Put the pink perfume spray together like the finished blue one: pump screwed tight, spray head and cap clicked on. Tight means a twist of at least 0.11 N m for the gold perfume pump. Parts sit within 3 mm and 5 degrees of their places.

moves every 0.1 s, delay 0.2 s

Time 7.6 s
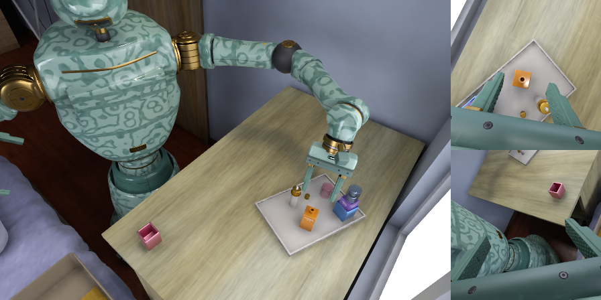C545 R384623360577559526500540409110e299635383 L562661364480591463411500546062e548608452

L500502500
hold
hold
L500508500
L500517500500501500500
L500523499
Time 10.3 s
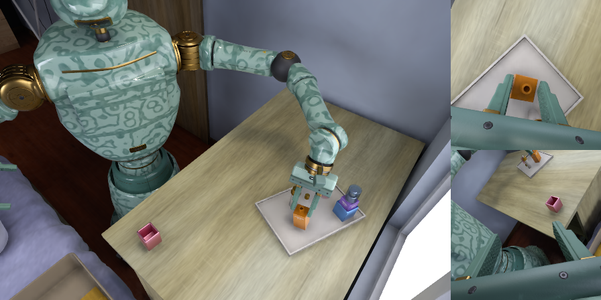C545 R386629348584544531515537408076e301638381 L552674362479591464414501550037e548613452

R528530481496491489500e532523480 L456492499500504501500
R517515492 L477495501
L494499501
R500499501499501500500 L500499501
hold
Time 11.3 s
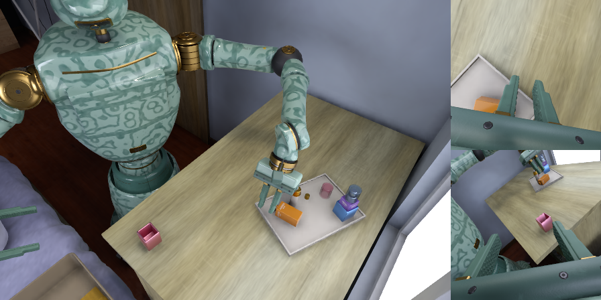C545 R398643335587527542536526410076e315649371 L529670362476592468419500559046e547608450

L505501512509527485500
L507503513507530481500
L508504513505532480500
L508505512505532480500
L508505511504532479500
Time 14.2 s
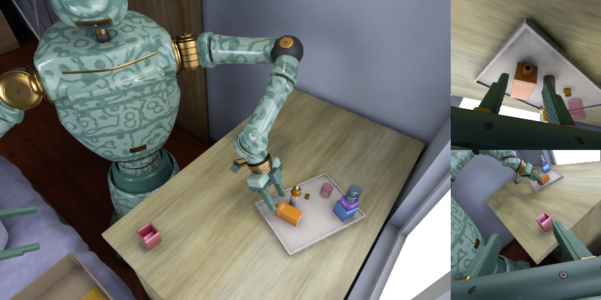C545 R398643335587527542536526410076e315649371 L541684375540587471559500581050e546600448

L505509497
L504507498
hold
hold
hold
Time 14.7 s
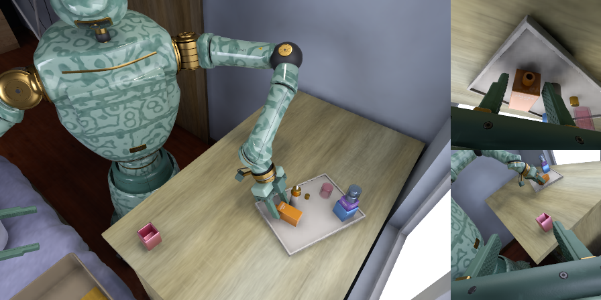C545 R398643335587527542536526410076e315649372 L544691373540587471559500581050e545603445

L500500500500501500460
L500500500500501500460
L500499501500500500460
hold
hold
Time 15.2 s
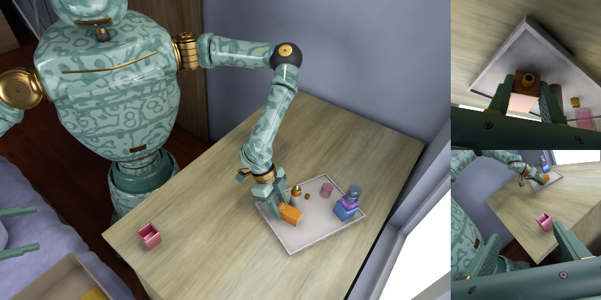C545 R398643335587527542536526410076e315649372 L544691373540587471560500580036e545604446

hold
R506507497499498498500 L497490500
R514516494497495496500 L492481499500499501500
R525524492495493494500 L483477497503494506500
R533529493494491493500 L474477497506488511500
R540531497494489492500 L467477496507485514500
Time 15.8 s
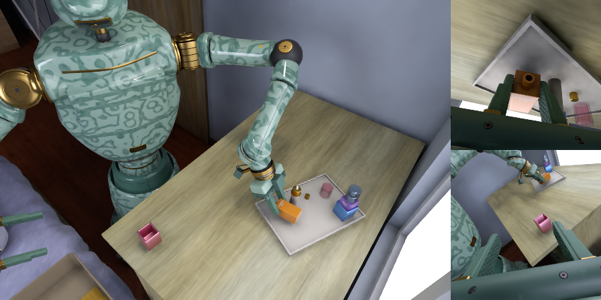C545 R404649332585524547543521412076e322652368 L540685372537589473557501582036e545600445

R543529503493487493500 L463479495508484516500
R545524508493486494500 L462481495506484518500
R544523510493486495500 L461483495504484519500
R533528510494490496500 L462487494502484520500
R519532507496494498500 L463490493500484520500
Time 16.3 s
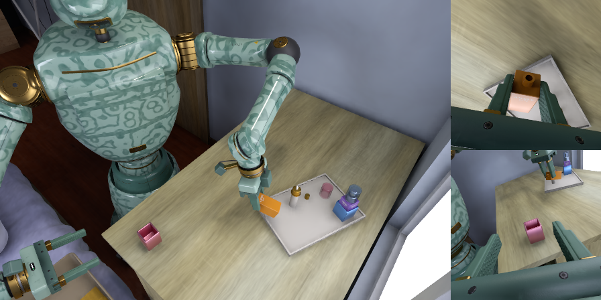C545 R425663333575520563563505423076e340655360 L523675370517598491533503594036e541596438

R507529504 L464492493499484520500
R502521501 L464492492498484520500
R500512501 L465493492497484520500
L465493492497484520500
L465492492497484521500
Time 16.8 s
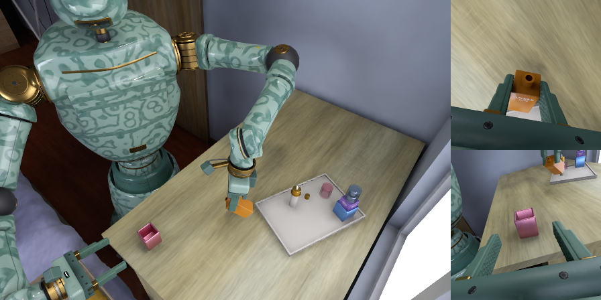C545 R433677335571521568569500428076e353657358 L504670366482598491501510600036e541601436

L465491492497484521500
L464492491497484520500
L463492490497484520500
L460493489496484520500e501518502
L458494488495484520500
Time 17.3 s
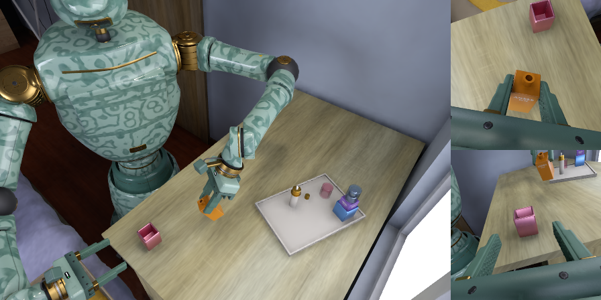C545 R433677335571521568569500428076e353657358 L485667361453585476468509594036e543610439

L454495487494483519500
L451496486493483518500
L450498487492485516500
L454499488492488514500
L464498491494492510500
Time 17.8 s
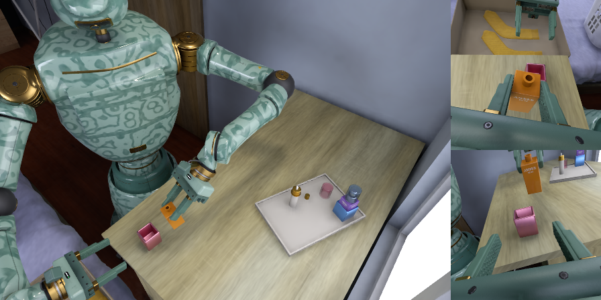C545 R433677335571521568569500428076e352657358 L459665353438560449438502578036e540623435

L476498494495494507500
L488499498
hold
hold
hold
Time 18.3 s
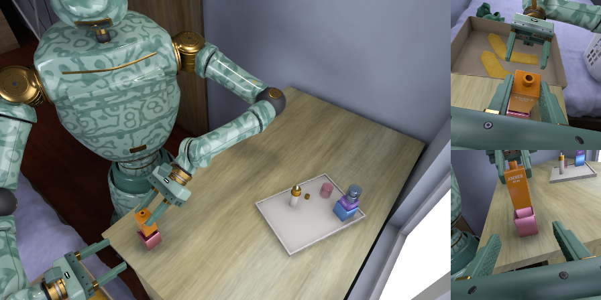C545 R433677335571521568569500428076e353657358 L448664350438550440431500572036e536632432

hold
L498504500
L496509500500499500500
L497510501
L499508501
L500508501
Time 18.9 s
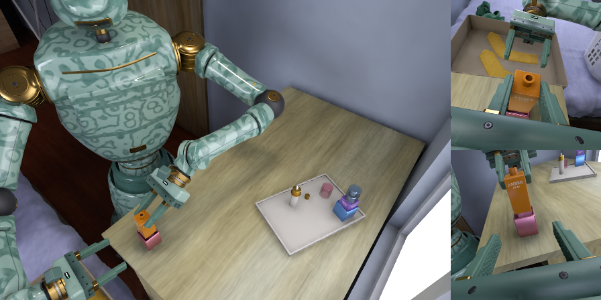C545 R433677335571521568569500428076e353657358 L447668350438550440430500572036e535635431

L500507500
hold
L499500501
hold
hold
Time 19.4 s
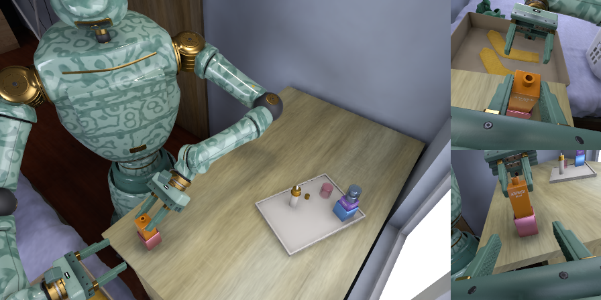C545 R433677335571521568569500428076e353657358 L447671350438550440430500572036e534636432

L500507501
L500515501e498506501
L500518500e497507501
L500516500e497508501
L500513501e498507501
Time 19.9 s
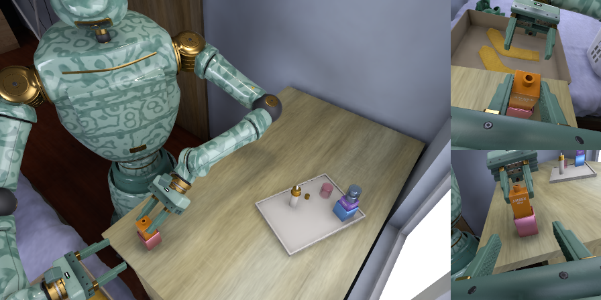C545 R433677335571521568569500428076e353657358 L447675350438550440430500572036e534638432

L500509501
L500504501
hold
hold
hold
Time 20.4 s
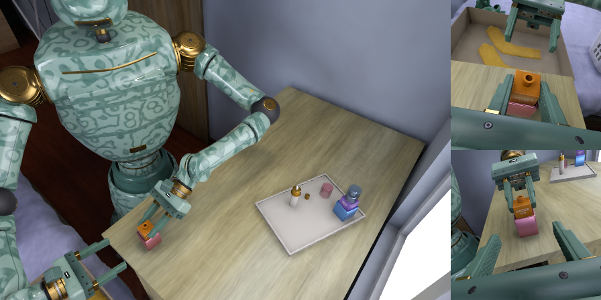C545 R433677335571521568569500428076e352657358 L447680350438550439430501572036e533641433

L500503501501500500516
hold
hold
hold
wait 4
L500493500
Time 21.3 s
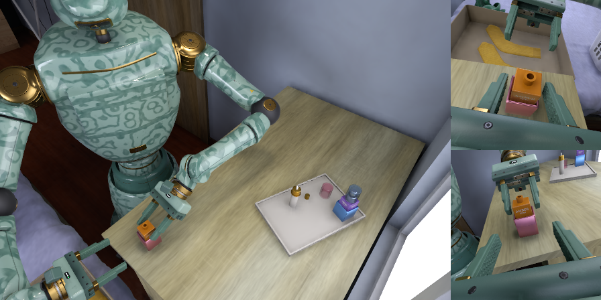C545 R433677335571521568569500428076e352658358 L447681350438550440430500572052e533641433

L500484500
L509477502503494499500
L526474505507483497500
L539473508510475495500
L545474509511471495500e512478508
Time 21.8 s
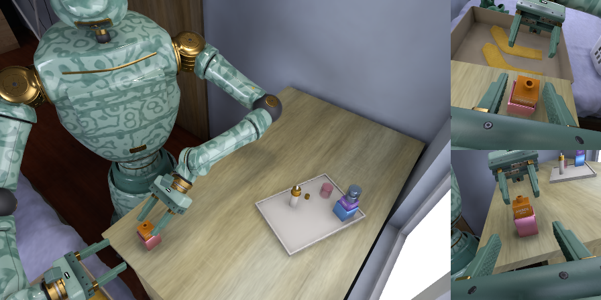C545 R433677335571521568569500428076e352657358 L450674350443553437426499567052e534639433

L548475509512469495500
L550477511513469496500
L551480513514469497500
L552484514515469498500
L553488514515469500500
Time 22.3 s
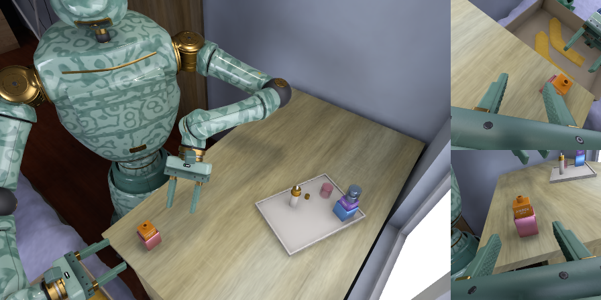C545 R433677335571521568569500428076e353657358 L475660356484571432402496518052e540628437

L553492515514469502500
L553496517514469503500
L553499518514469505500
L553502517513469506500
L552504517512469507500
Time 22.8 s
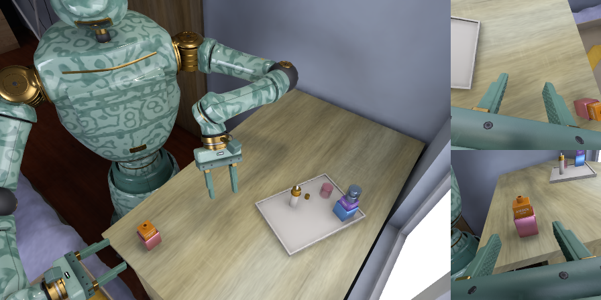C545 R433677335571521568569500428076e353657358 L503656364515587453408495461052e544616441

L551504518512469508500
L550505517511470509500
L549506517509470511500
L548508516507469512500
L545508515506471511500
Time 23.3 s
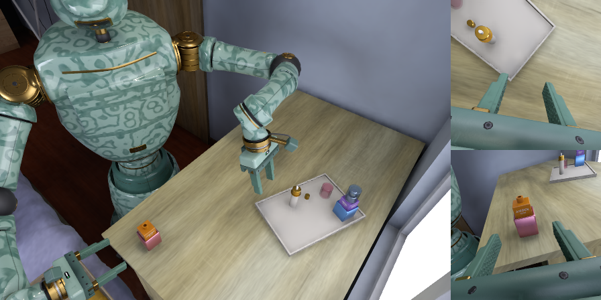C545 R433677335571521568569500428076e353657358 L531658373518597484444496417052e547613448

L541508514506474510500
L533506511504478509500
L523504507502484506500
L513502504501491503500
L505501502501497501500
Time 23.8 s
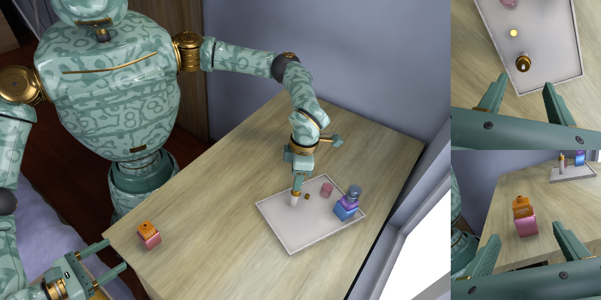C545 R433677335571521568569500428076e353657358 L553663380501600499493499400052e548615452

hold
hold
hold
hold
L499506501
L498514501
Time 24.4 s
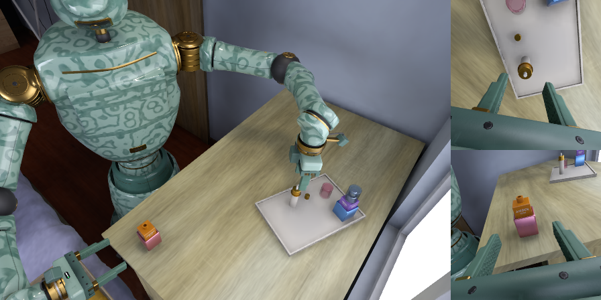C545 R433677335571521568569500428076e353657358 L555663381500600500495500400052e548615452

L498520501
L499521500
L499519500
L500515501
L500510501
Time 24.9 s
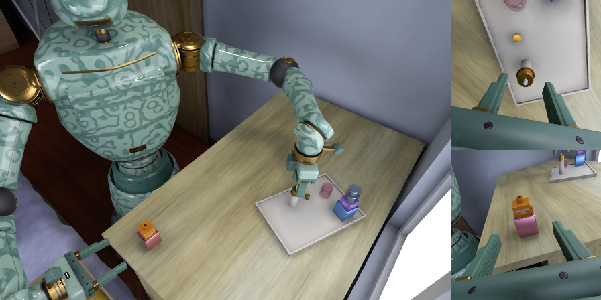C545 R433677335571521568569500428076e353657358 L554673381500600500495500400052e547620453

L500506500
L499503500
hold
hold
L500499501500500500463
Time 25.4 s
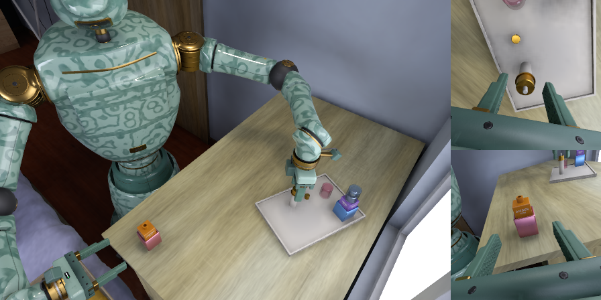C545 R433677335571521568569500428076e353657358 L554677381500600500495500400052e547621453

hold
hold
hold
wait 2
R507503508 L500489500
R514507516500499500500 L500478500
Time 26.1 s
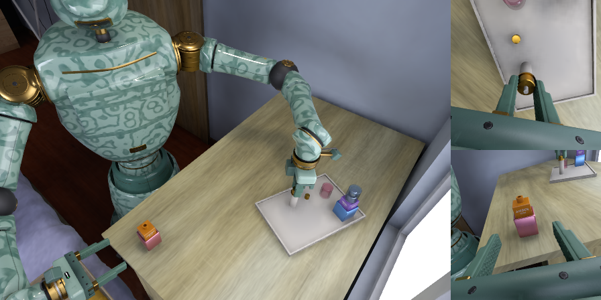C545 R433677335571521568569500428076e353657358 L554677381500600500495500400023e547621453

R519509523e508515511 L500469501
R522510525e509517513 L499464501
R520509522500500500500e508514510 L499462501500498500500
R517507518 L497465500500496500500
R515505516 L483477496500491500500
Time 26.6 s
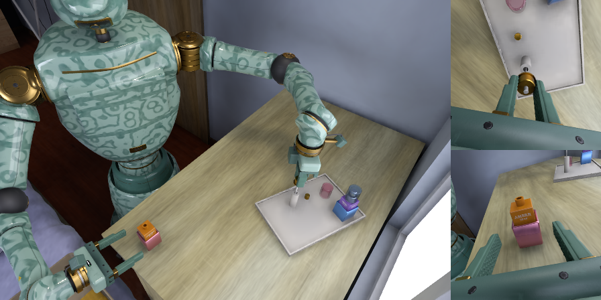C545 R442681345570521568570500428076e355663362 L554662381500600500495500400023e548616453

R514505515 L466490491500485500500
R514504514 L456497488500483500500
R512504511 L455499488500482500500
R506502507 L455499488500482500500
R502500503500500500463 L454499488500482501500
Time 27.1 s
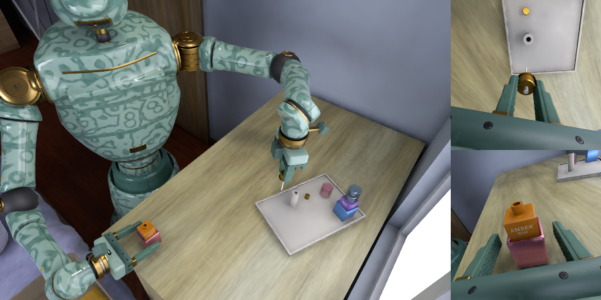C545 R450684353570520568570500428076e359667366 L539654376500600500519500402023e547612448

L454499487500482501500
L454499488500482500500
L455499488499482500500e487501475
L455499488499482500500e486498475
R499499500500500500492 L453499487500482500500e483497473
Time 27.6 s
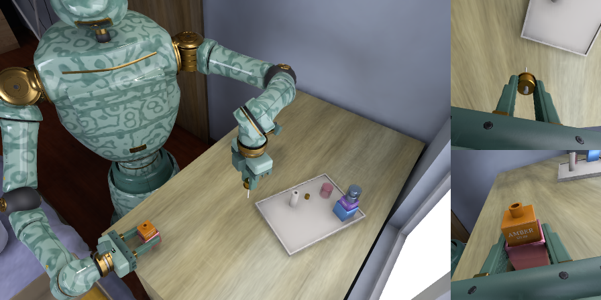C545 R451685354570520568570500428045e360668367 L512654369500600500554500416023e540615433

L452499487500483501500e479498471
R499500500 L451499487499483501500
R500501501 L449500487499483500500
L449500486500485500500
L449500485500486500500
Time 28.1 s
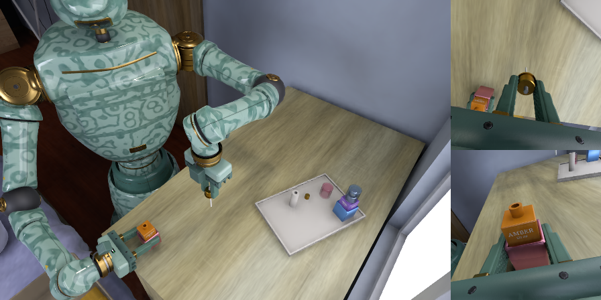C545 R451685354570520568570500428045e360668367 L489654362500600500576500435023e531615421

L449500486499487501500
L449501486499488501500
L452501487499490500500
L457501488499492500500
L467500491499494500500
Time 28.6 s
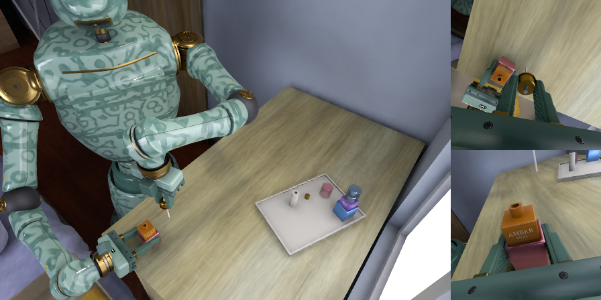C545 R451685354570520568570500428045e360668367 L458654354500600501590500457023e508617403

L478500494
L490500497499499501500
L497500499
hold
hold
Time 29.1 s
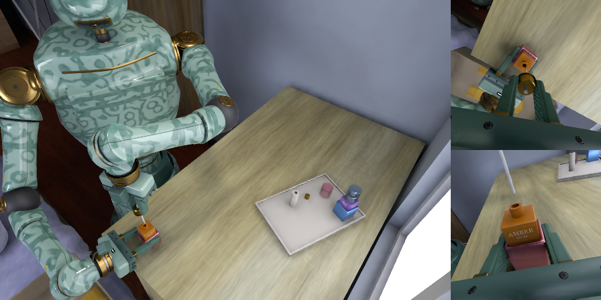C545 R451685354570520568570500428045e360668367 L448655351500600500593500463023e499617399

L499505501
L497511501
L498514500
L499516500
L500522500
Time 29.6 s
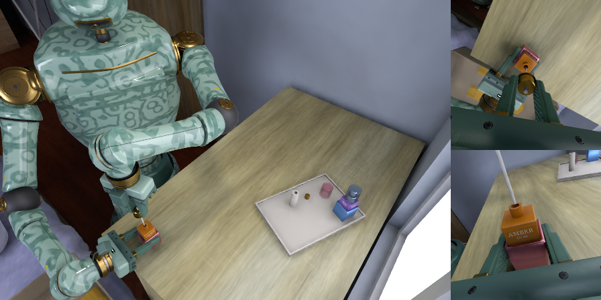C545 R451685354570520568570500428045e360668367 L447659351500600500593500463023e498620399

L500527500
L501525500
L501519501
L500513501
L499510500
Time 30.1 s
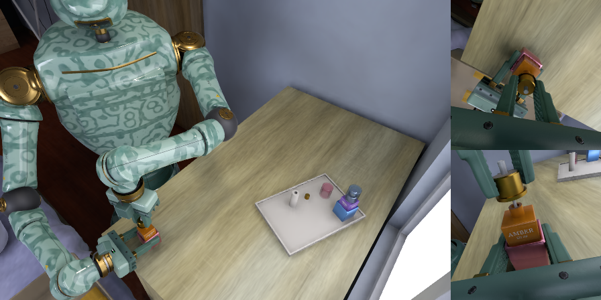C545 R451685354570520568570500428045e360668367 L447671351500600500593500463023e498628401

L499506500
hold
hold
L500502501501523500500
L500502501501546499500
L500502501501555499500
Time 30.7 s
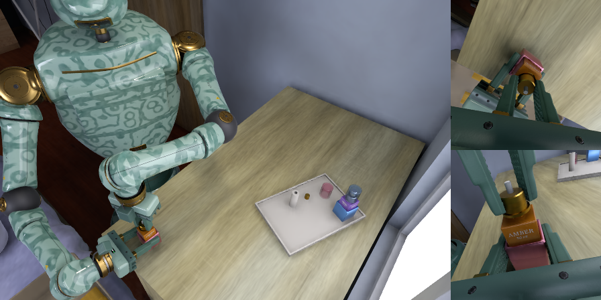C545 R451685354570521568570500428045e360668367 L447673351500600500593500463023e498630401

L500502500500556499500
L501502500500556499500
L501502500500556499500
L500502500500556499500
L500502500501556499500
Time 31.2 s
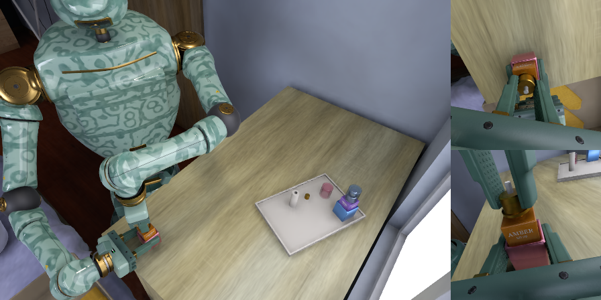C545 R451685354570521568570500428045e360668367 L447673351500600500524500403023e500623400

L500502500501556499500
L501502500501556500500
L501502501500556500500
L501502500500556499500
L501502500501556499500
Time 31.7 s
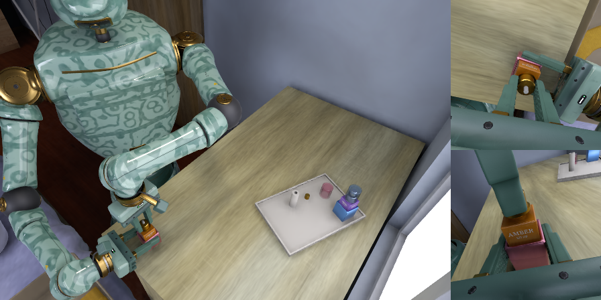C545 R451685354570521568570500428045e360668367 L447673351499600500422500438023e501614400

L501502500501556499500
L501502500501556499500
L501502500501556499500
L501502500500556499500
L501502500500556499500e499495500
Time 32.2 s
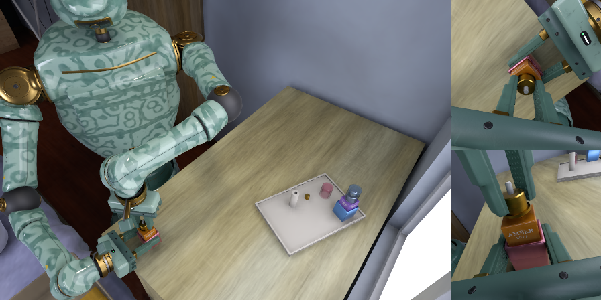C545 R451685354570521568570500428045e360668367 L447674351499600500403499526023e500609399

L501502500500556499500
L501502500501556499500
L501502500501556499500
L501501500501556499500
L501501500501556500500
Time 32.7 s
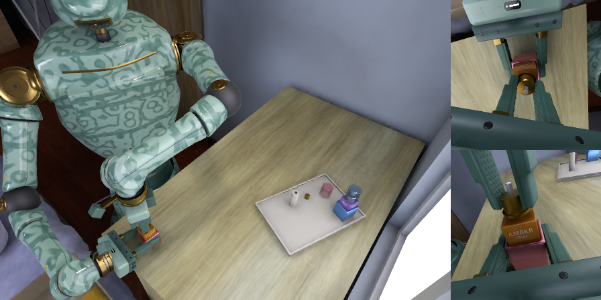C545 R451685354570521568570500428045e360668367 L447674351500600500473500596023e500605399

L500501500501556500500
L500501500501555499500
L501501500501556499500
L501501500501556500500
L501501500501556499500
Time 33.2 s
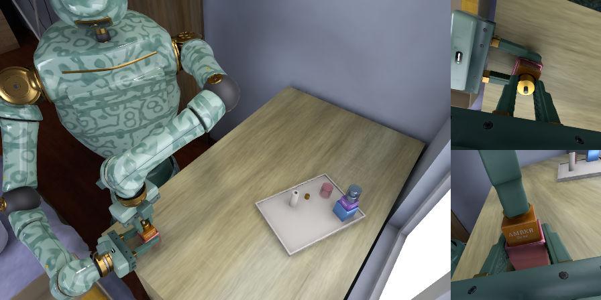C545 R451685354570521568570500428045e360668367 L447674351500600500569500572023e498601399

L501501500501555499500e498499499
L501501500501551499500
L501501500500533499500
hold
L501501500500502499500
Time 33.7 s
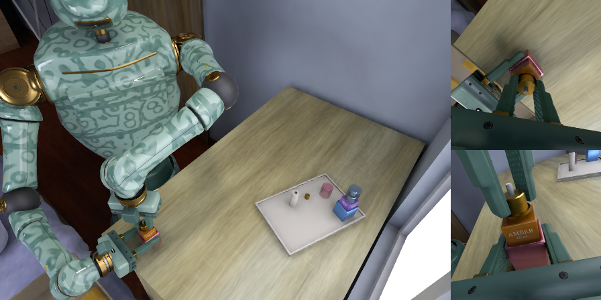C545 R451685354570521568570500428045e359669367 L447674351499600500598501479023e498600399

hold
L501501500500500499517
hold
hold
hold
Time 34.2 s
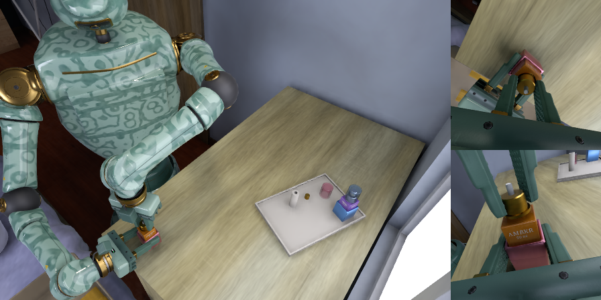C545 R451685354570521568570500428045e359669367 L447674351499600500595501469039e498599399

L500499501500496500500
L500499501500477500500
L500499500499456500500
L500499500499446500500
L499499501499444500500
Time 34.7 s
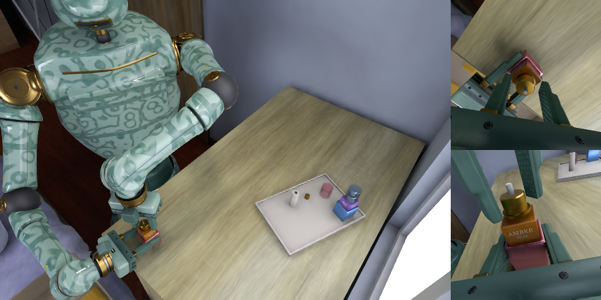C545 R451685354570521568570500428045e359669367 L447674351500600500600500492040e498599399

L500500501499444500500
L500500500499444500500
L500499500499444500500
L499499501499445500500
L499499501499445501500
